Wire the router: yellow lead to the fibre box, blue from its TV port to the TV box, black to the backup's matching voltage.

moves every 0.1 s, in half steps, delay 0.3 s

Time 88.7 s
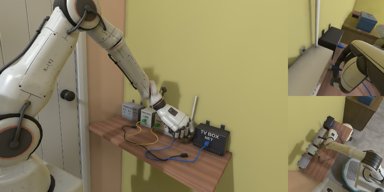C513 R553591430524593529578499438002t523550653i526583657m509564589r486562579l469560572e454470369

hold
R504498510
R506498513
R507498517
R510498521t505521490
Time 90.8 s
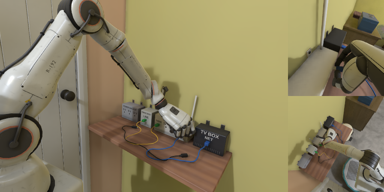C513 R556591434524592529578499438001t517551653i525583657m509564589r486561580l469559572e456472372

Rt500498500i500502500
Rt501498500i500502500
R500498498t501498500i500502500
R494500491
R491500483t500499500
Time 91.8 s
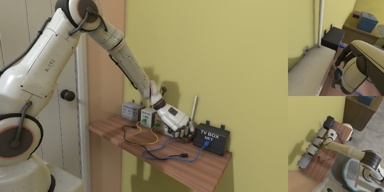C513 R553591432524592529578499438007t517547653i525587657m509564589r486561580l469559572e455470370

hold
hold
hold
Rt508505501i501494499m500498516r500496513l502496512
hold
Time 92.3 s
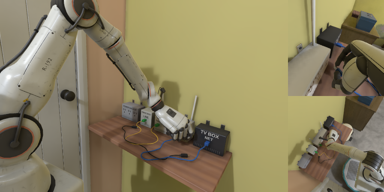C513 R551592429524592529578499438007t517547653i525587657m509564590r486561581l468559573e453469368

Rt506500501i500499499
Rt501506497i501494496m500500501r500500501l500501500
Rt501515492i503486491m500499495r500500496l501500496
Rt503516492i503485491l501501496
Rt504515494i502486493m500500495r500500496l501501496
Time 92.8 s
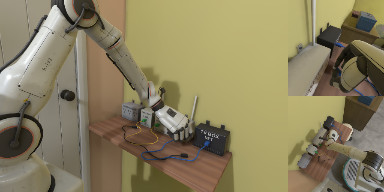C513 R551592429524592529578499438002t524549655i526583656m509562605r486557593l470555585e453469368

Rt504512495i502487494m500500495r500500496l501501496
Rt503508497i501491496r500501496
Rm500500496r500501496l500501497
Rm500500496r500501496l500501497
Rm500500496r500501496l500501497
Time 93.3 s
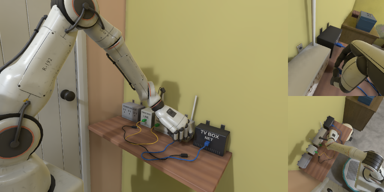C513 R551592429524592529578499438000t523551653i527581656m509561597r486557587l470557578e453469368

Rm500501496r500501497l500501497
R497498496
Rm500502498r499502498l500501498
hold
hold
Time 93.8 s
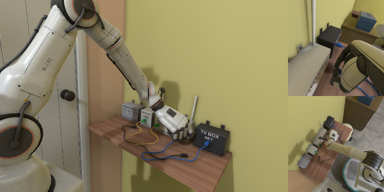C513 R551592429524592529578499438000t523551654i526581656m509562591r486558581l469559573e453469368

R503498504
R505498507
R505500507
R503500506
R505498505
R505498507
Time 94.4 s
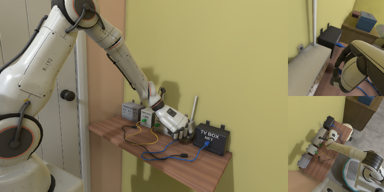C513 R552592429524592529578499438000t523551654i526581656m509563590r486560580l469559572e454469368

hold
hold
hold
R482500489
R464508480500500498500
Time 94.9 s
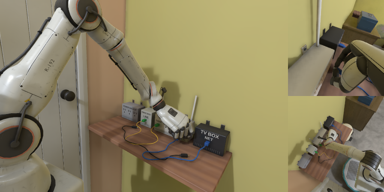C513 R553592431524593529578499438000t523551654i526581656m509563590r486560580l469559572e455470370

R456518481492502491500
R461528488487506484500
R473530497492504487500t503511496i502489494m500501499r500501499
R487526498t504513494i503487492
R497514496i503487493
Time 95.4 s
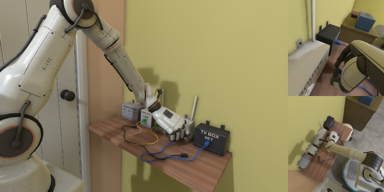C513 R547594428527592527578496438000t523551654i526581656m509563590r486560580l469559572e452469369

hold
R499508496500500500500t503515494i502484491
Rt503517493i502482489
Rt504519491i504480487
R500498498500500500500t504520491i504479487
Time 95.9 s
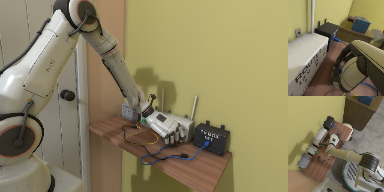C513 R544598428533592523576489436000t525552653i527582657m509564589r486561579l469559572e452471373

hold
hold
hold
R500498498i501480486
hold
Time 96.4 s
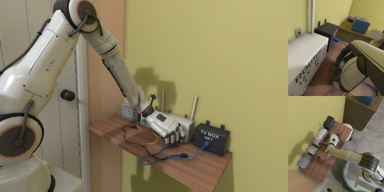C513 R544598427533592522576488436000t524552653i528582657m509564589r486561579l469559572e452471373

hold
hold
Rt506519491i504480487
Rt503509496i502490494
Rt500499500i499500500
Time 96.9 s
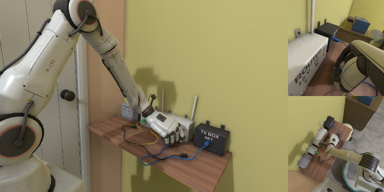C513 R544598427533592522576488436000t523552653i526581657m509564589r486561579l469559572e452471373

Ri498501500r501500500l499500500
Rt500498500i500502500
Rt500498500i500503500
Rt500496500i500504500
Rt500491500i498508499m500498507r499497504l502497503
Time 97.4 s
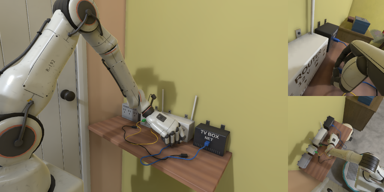C513 R544598427533592523576488436000t523551654i526582657m509564589r486561579l469559572e452471373

Rt501492501i499507500m500499508r499497509l502496506
Ri499505500m500499508r499498507l501498506
Rm500500508l501499504
Rm500499507r500500503l501500502
Rm500499506l501500502
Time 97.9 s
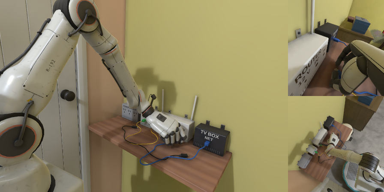C513 R544598427533592523576488436012t523543654i525590656m509563595r486558584l469556575e452471373

Rm500500503r500500503l500500502
Rr500500503l500500502
Rr500500503l500500502
Rr500500503l501500503
R495490497
